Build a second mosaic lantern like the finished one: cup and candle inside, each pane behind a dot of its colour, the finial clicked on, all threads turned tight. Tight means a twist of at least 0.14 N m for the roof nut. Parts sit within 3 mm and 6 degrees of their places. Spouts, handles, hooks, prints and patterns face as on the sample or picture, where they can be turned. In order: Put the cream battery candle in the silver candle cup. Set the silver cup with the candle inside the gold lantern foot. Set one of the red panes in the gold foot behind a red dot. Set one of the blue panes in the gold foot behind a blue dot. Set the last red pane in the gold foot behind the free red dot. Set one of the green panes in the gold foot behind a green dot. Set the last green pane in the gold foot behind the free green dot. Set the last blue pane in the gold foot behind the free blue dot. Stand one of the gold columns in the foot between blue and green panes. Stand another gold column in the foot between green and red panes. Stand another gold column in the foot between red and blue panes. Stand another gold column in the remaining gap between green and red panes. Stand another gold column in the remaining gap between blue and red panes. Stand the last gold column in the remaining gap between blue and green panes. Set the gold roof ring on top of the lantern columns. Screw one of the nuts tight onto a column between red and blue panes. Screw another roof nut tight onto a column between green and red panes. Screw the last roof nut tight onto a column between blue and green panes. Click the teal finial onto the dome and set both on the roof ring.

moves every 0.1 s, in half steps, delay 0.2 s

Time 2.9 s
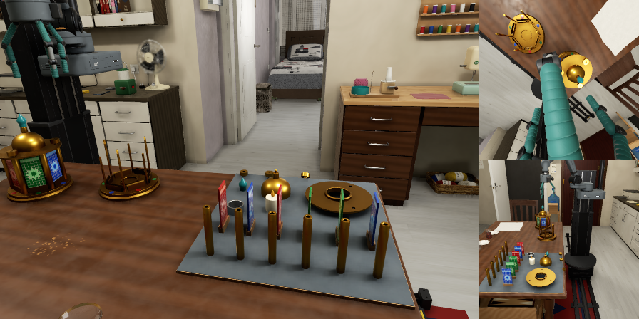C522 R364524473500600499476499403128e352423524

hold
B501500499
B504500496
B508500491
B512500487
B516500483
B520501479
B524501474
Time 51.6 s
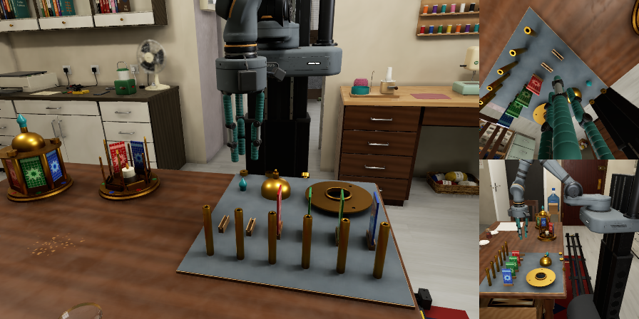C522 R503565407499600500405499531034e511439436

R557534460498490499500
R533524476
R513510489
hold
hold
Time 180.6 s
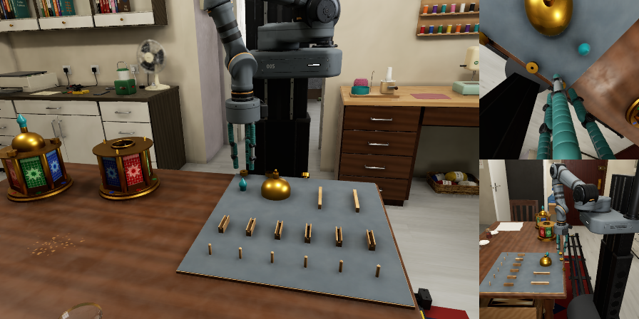C522 R499596476501600500465500406042e489464473

R503498499
R503500499
hold
hold
R499500502
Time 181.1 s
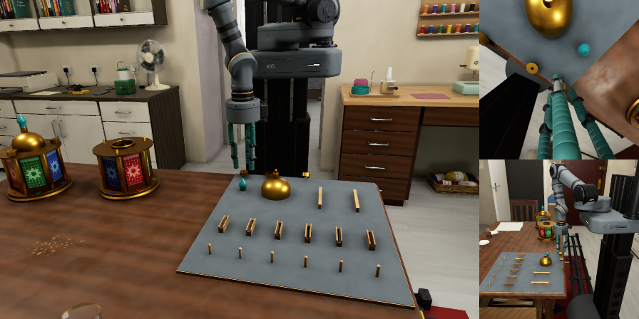C522 R500596476501600500465500406042e489464473

R496506502502500501500
R495512501501500503500
R496518500
R497520501
R500522500
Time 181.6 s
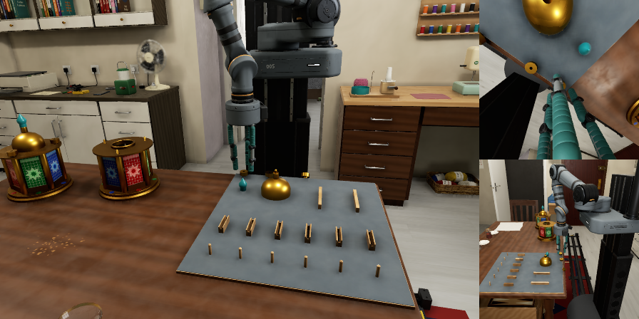C522 R499598477499600500465500406042e488466473

R500520500500500500476
hold
hold
hold
R500500500
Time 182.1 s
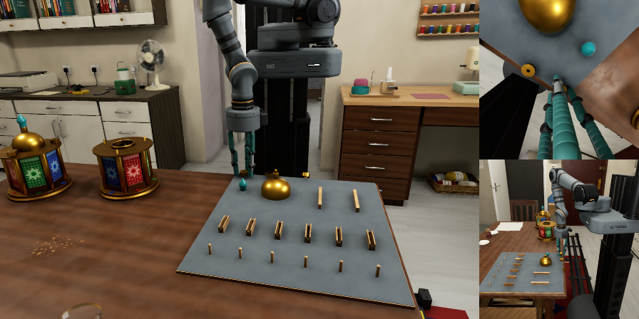C522 R499602477499600500465500406031e487470473

hold
hold
hold
R500500500500500500492
hold
hold
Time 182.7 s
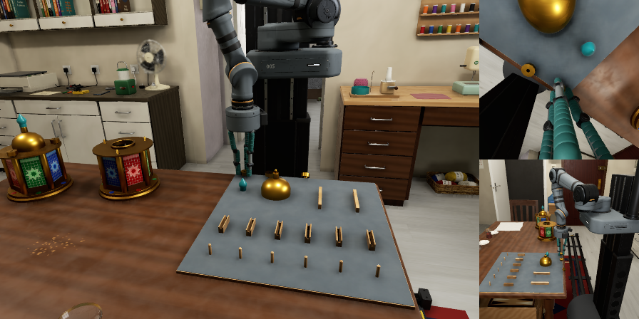C522 R499602477499600500465500406024e487470473

hold
hold
R498502499
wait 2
R498482499
R498462499
R500450500e525446508
R502448501e533442511
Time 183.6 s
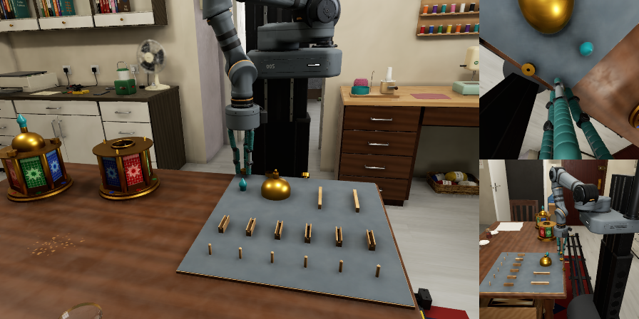C522 R499598477499600500465500406024e488466473

R502446501e541442513
R500446500e544442515
R500446500e547444515
R500446500
R500444500
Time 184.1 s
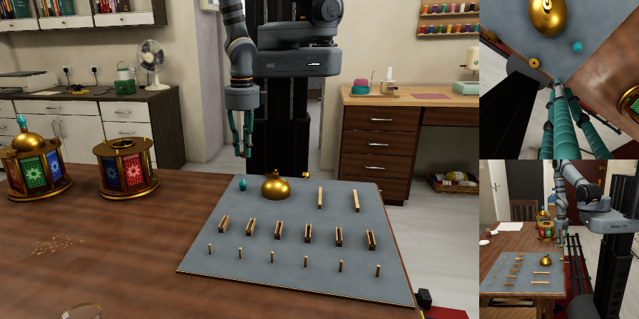C522 R499583477499600500465500406024e499450477

R497444498500500500500
R490444494
R480446490
R473446491500498500500
R453444485
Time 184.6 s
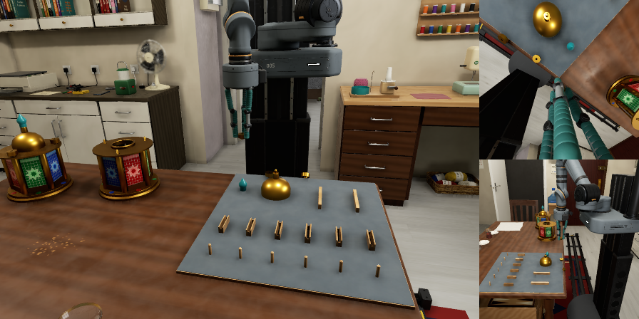C522 R497568476499600500465499406024e507436479

R429440478500496500500
R408450470501496498500
R397464465500496500500
R393476465500496500500
R394484466499496502500
